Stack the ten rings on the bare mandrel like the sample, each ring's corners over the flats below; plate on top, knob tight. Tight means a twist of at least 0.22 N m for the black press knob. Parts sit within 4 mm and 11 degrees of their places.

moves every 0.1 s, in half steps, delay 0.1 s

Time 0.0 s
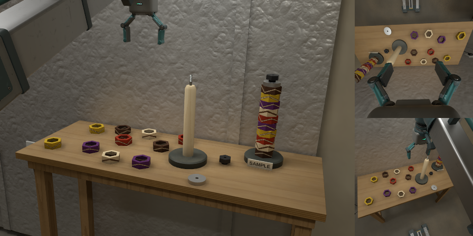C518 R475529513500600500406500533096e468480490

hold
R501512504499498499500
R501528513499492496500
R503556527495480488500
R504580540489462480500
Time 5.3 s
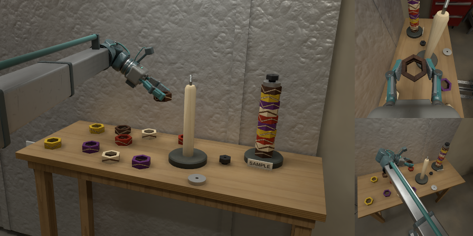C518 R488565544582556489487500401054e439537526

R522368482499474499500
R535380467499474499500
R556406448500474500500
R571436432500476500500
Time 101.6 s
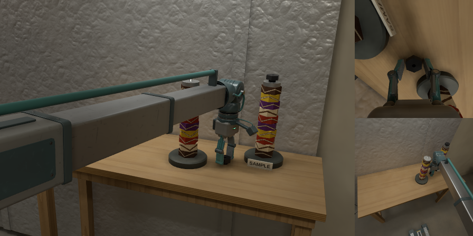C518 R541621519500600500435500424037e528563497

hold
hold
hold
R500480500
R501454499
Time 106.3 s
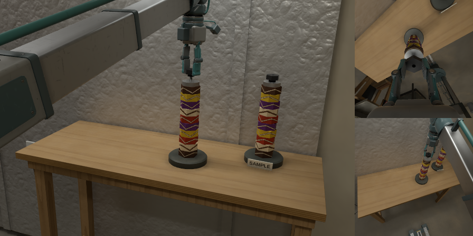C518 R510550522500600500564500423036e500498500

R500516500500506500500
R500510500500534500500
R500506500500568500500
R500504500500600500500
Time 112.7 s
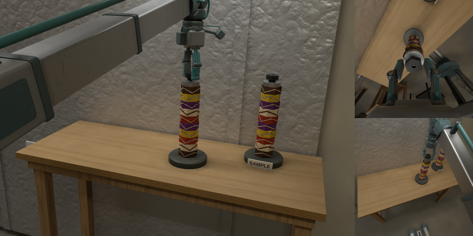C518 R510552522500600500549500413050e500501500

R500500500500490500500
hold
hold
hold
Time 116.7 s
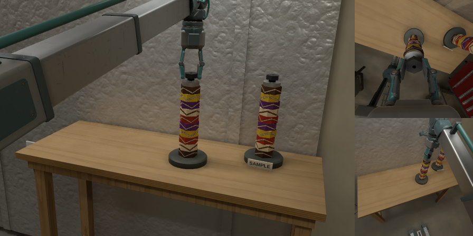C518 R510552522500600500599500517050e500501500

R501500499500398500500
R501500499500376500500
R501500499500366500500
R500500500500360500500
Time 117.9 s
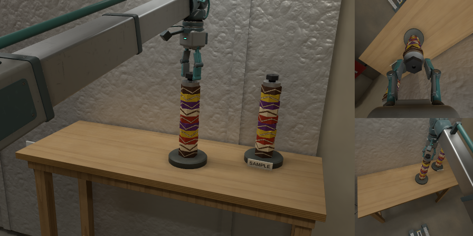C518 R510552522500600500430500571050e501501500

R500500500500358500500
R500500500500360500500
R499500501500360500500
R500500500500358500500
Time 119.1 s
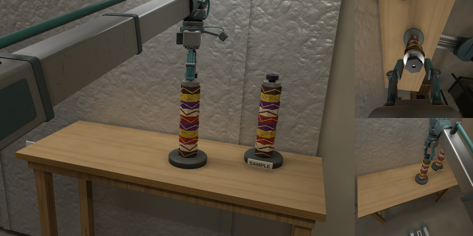C518 R510552522500600500510500400050e500501500

R500500500500418500500
R500500500500448500475
hold
R500500500500490500500
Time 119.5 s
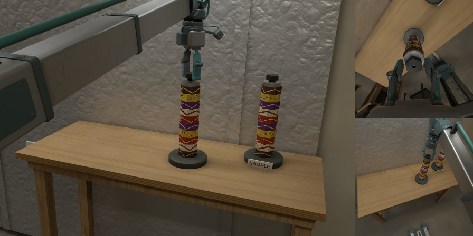C518 R510552522500600500553500415050e500501500

hold
hold
hold
hold
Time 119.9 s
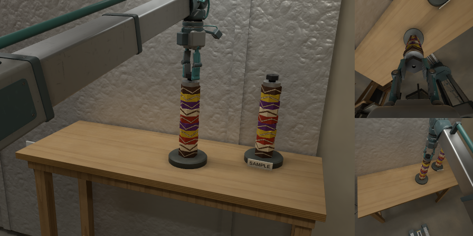C518 R510552522500600500555500417035e500501500

hold
R500500500500534500500
R500500500500568500500
R500500500500606500500
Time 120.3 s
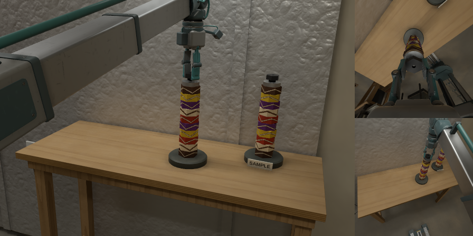C518 R510552522500600500542500409035e500501500

R500500500500626500500
R500500500500636500500
R500500500500640500500
R500500500500642500500
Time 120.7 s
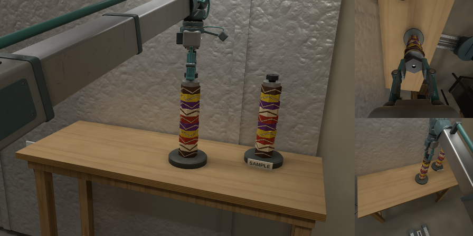C518 R510552522500600500460500409035e500501500

R500500500500642500500
R499500499500642500500
R499500499500642500500
R499500499500642500500
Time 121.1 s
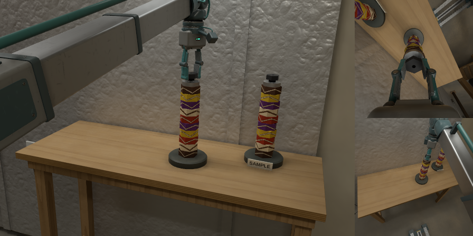C518 R511553522500600500409500458035e501501500

R499500499500642500500
R499500499500642500500
R499500499500642500500
R499500499500642500500
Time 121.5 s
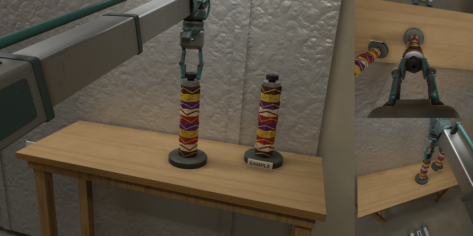C518 R511553522500600500412500547035e501501500

R499500499500642500500
R499500499500642500500
R497500500500642500500
R497500500500642500500
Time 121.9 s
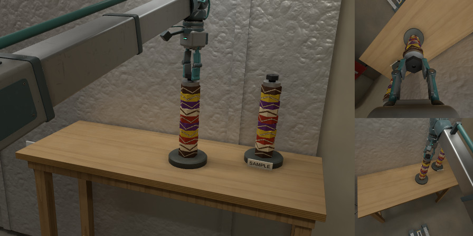C518 R511553522500600500465500594035e501501499

R497500500500642500500
R497500500500642500500
R497500500500642500500
R497500500500642500500
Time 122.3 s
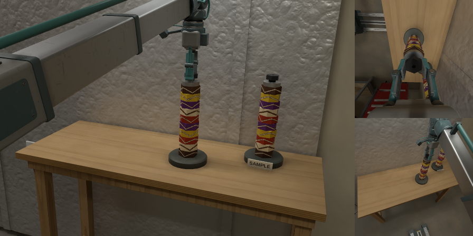C518 R511553522500600500545500589035e500501500

R497500500500640500500
R497500500500628500500
R499500501500614500500
R499500501500586500500
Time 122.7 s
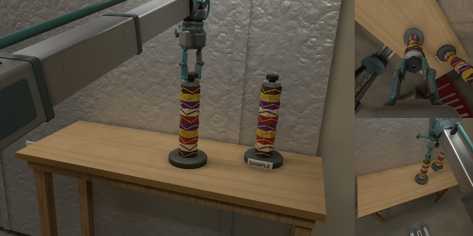C518 R511553522500600500594500534035e500501500

R499500501500560500500
R499500501500534500500
R499500501500516500515
R499500501500498500500
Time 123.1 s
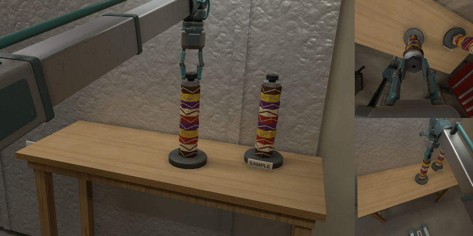C518 R511553522500600500600500507035e500501500

R499500501500480500500
R499500501500454500500
R501500499500426500500
R501500499500398500500
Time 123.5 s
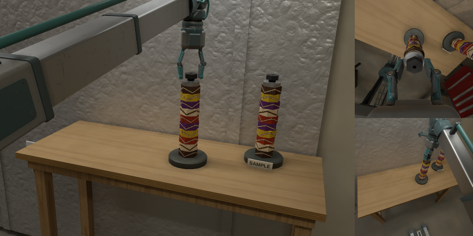C518 R510553522500600500594500534050e500501500

R500500500500376500500
R500500500500366500500
R500500500500360500500
R500500500500360500500
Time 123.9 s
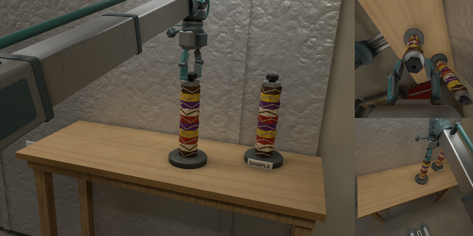C518 R510553522500600500552500585050e500501500

R500500500500358500500
R500500500500358500500
R500500500500358500500
R500500500500358500500
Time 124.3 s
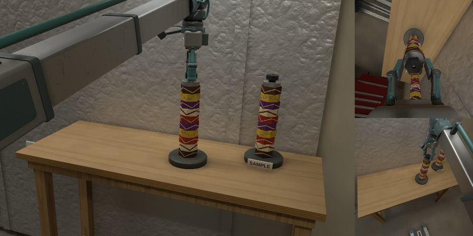C518 R510553522500600500464500593050e500501499

R500500500500360500500
R500500500500360500500
R500500500500360500500
R500500500499358499500
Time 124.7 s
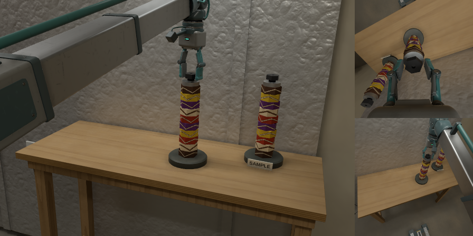C518 R510553522500600500412500547050e500501499

R500500500499358499500
R500500500500358500500
R500500500500358500500
R500500500500358500500
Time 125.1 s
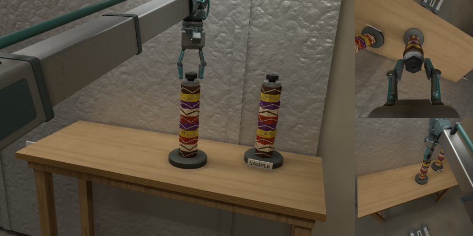C518 R510553522500600500406500467050e500501500

R500500500500360500500
R500500500500360500500
R500500500500360500500
R500500500500358500500
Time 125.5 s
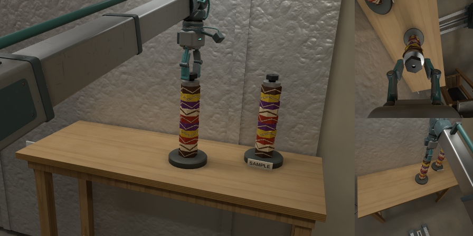C518 R510553522500600500460500409050e500501500

R500500500500360500500
R500500500500370500500
R500500500500388500500
R500500500500418500500
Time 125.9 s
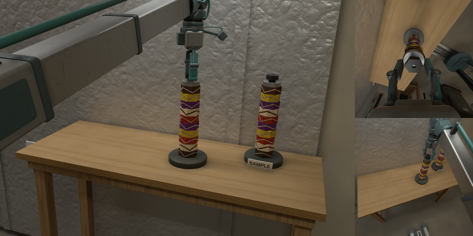C518 R510553522500600500534500406050e500501500

R500500500500450500475
R500500500500474500500
hold
hold
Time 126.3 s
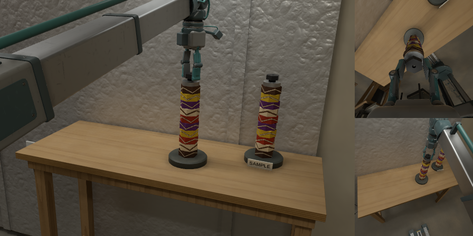C518 R510553522500600500555500417036e500501500

hold
hold
hold
hold
R500500500500534500500
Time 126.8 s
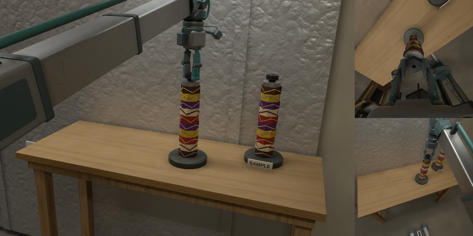C518 R510553522500600500555500417035e500501500

R500500500500570500500
R500500500500606500500
R500500500500626500500
R500500500500636500500
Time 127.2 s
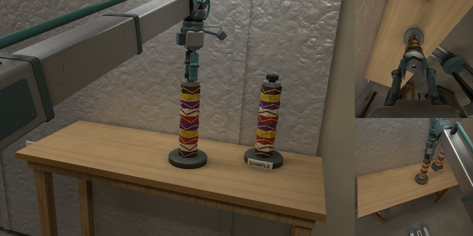C518 R510553522500600500509500400035e500501500

R500500500500640500500
R500500500500642500500
R500502500500642500500
R500502500500642500500
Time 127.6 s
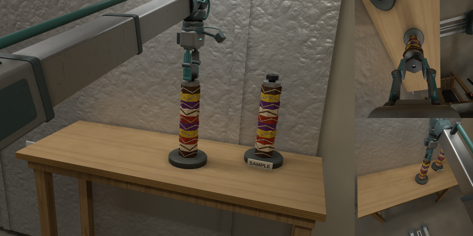C518 R511553522500600500433500426035e501501500

R499502499500642500500
R499502499500642500500
R499502499500642500500
R499502499500642500500
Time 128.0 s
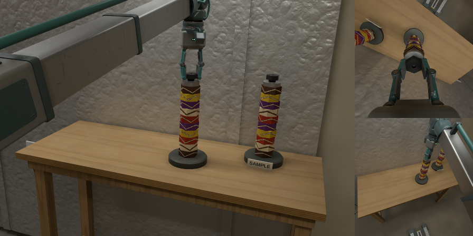C518 R511553522500600500400500498035e500501500

R499502499500642500500
R499502499500642500500
R499500499500642500500
R499500499500642500500
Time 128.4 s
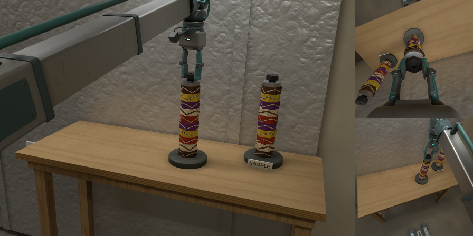C518 R511553522500600500438500579035e500501500

R497500500500642500500
R497502500500642500500
R497502500500642500500
R497502500500642500500
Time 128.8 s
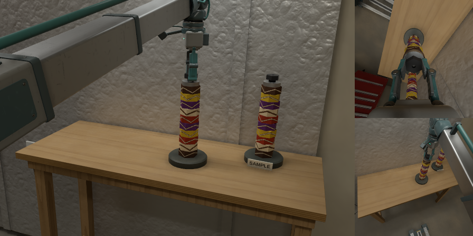C518 R511553522500600500516500599035e500501500

R497502500500642500500
R497502500500640500500
R497502500500638500500
R497502500500628500500
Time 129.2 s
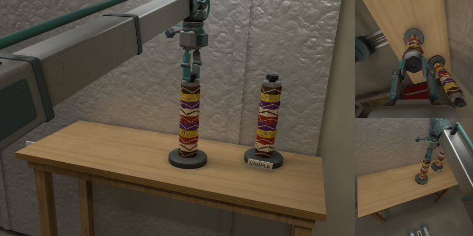C518 R511553522500600500577500564035e500501500

R499500501500614500500
R499500501500586500500
R499500501500560500500
R499500501500534500500
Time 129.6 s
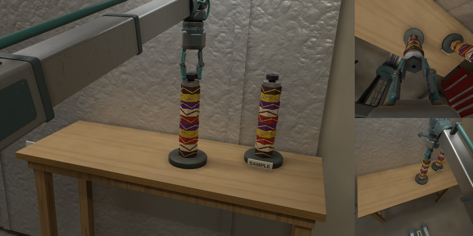C518 R511553522500600500599500514035e500501500

R499500501500516500515
R499500501500498500500
R499500501500482500500
R499500501500454500500
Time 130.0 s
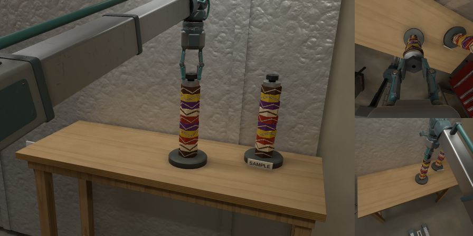C518 R511553522500600500600500510035e500501500

R499500501500426500500
R499500501500396500500
R501500499500376500500
R501500499500364500500
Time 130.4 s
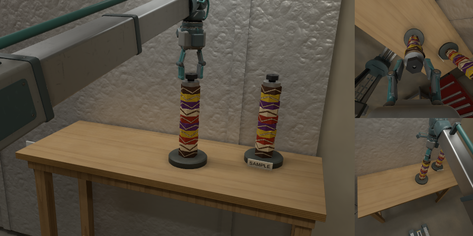C518 R510553522500600500582500558050e500501500

R500500500500360500500
R500500500500360500500
R500500500500360500500
R500500500500360500500
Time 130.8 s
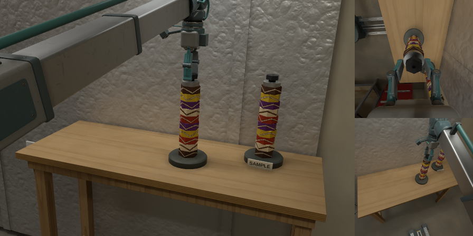C518 R510553522500600500504500600050e500501500

R500500500500358500500
R500500500500358500500
R500500500500358500500
R500500500500358500500
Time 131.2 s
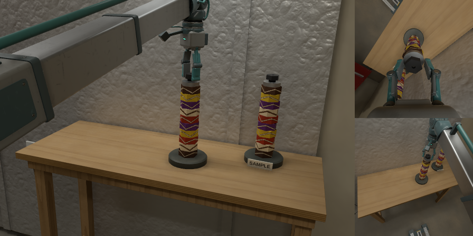C518 R510553522500600500430500571050e500501499

R500500500500358500500
R500500500500360500500
R500500500500360500500
R500500500499360499500
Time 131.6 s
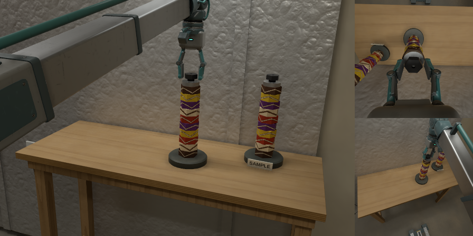C518 R510553522500600500400500497050e500501499

R500500500499358499500
R500500500500358500500
R500500500500358500500
R500500500500358500500
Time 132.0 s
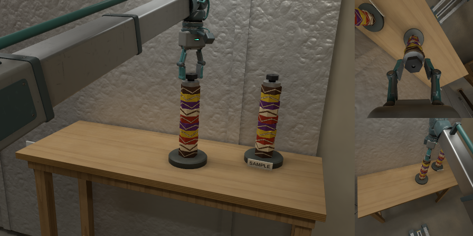C518 R510553522500600500434500425050e500501500

R500500500500358500500
R500500500500360500500
R500500500500362500500
R500500500500372500500
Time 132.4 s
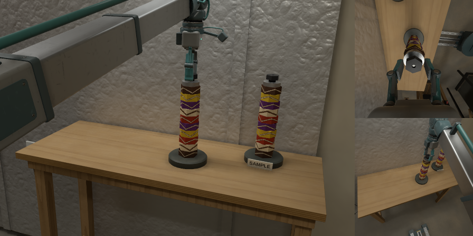C518 R510553522500600500499500400050e500501500

R500500500500386500500
R500500500500418500500
R500500500500448500475
R500500500500476500500
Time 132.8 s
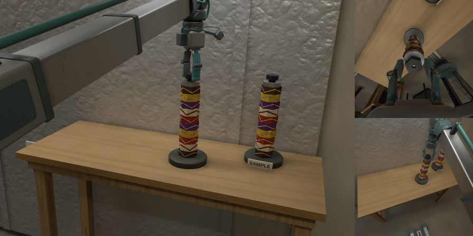C518 R510553522500600500551500414050e500501500

R500500500500490500500
hold
hold
hold
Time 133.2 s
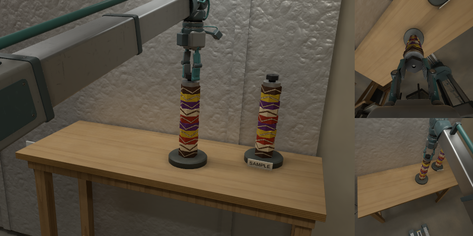C518 R510553522500600500555500416037e500501500

hold
hold
R500502500500534500500
R500502500500568500500
R500502500500606500500
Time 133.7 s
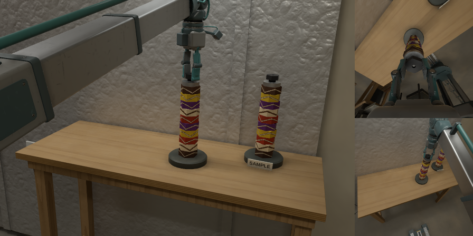C518 R510553522500600500548500412037e500501500

R500502500500626500500
R500502500500636500500
R500502500500640500500
R500500500500642500500
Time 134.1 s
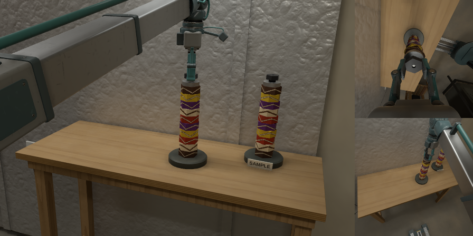C518 R510553522500600500469500405035e500501500

R500500500500642500500
R500500500500642500500
R499500499500642500500
R499500499500642500500
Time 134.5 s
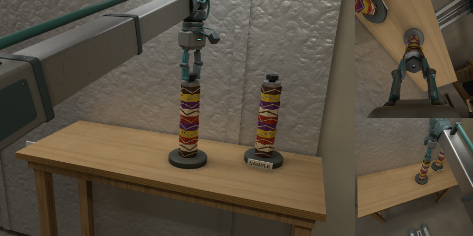C518 R511553522500600500414500449035e500501500

R499500499500642500500
R499500499500642500500
R499500499500642500500
R499500499500642500500
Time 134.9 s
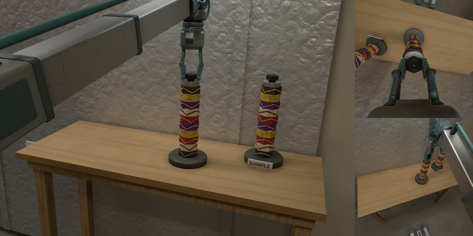C518 R511553522500600500408500538035e500501500

R499500499500642500500
R499500499500642500500
R497500500500642500500
R497500500500642500500
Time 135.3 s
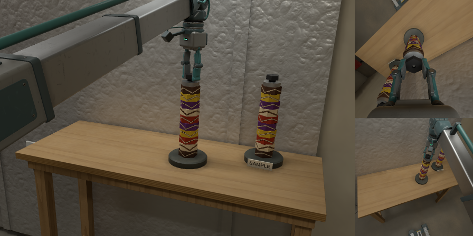C518 R511553522500600500456500590035e500501500

R497500500500640500500
R497500500500640500500
R497500500500642500500
R497500500500642500500
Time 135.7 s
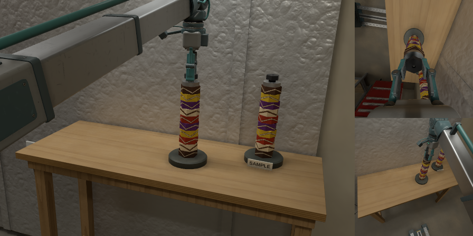C518 R511553522500600500545500589035e500501500

R497500500500640500500
R497500500500630500500
R497500500500614500500
R499500501500586500500
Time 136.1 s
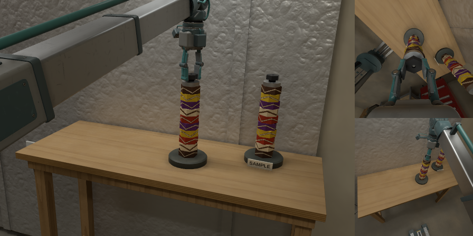C518 R511553522500600500591500541035e500502500

R499500501500558500500
R499500501500534500500
R499500501500516500515
R499500501500498500500
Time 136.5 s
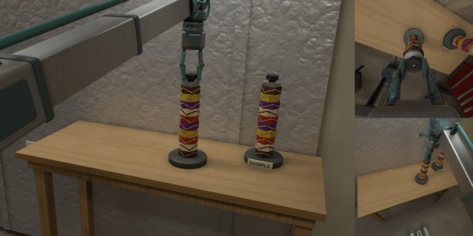C518 R511553522500600500600500508035e500502500

R499500501500480500500
R499500501500454500500
R500500500500428500500
R501500499500402500500
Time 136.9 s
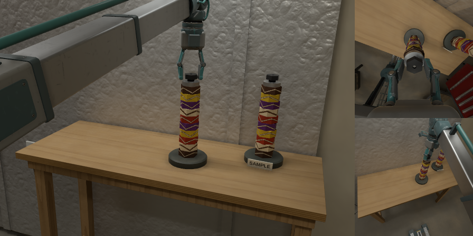C518 R510553522500600500596500528050e500502500

R500500500500384500500
R500500500500374500500
R500500500500368500500
R500500500500368500500
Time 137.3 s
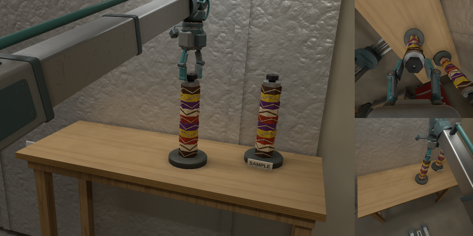C518 R510553522500600500564500577050e500502500

R500500500500368500500
R500500500500368500500
R500500500500368500500
R500500500500368500500
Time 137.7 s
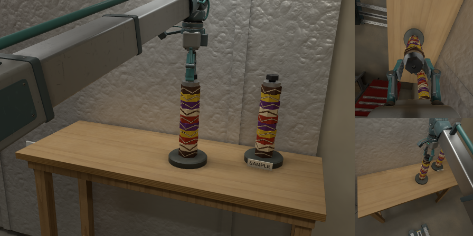C518 R510553522500600500492500600050e500502500

R500500500500368500500
R500500500500368500500
R500500500500368500500
R500500500500368500500
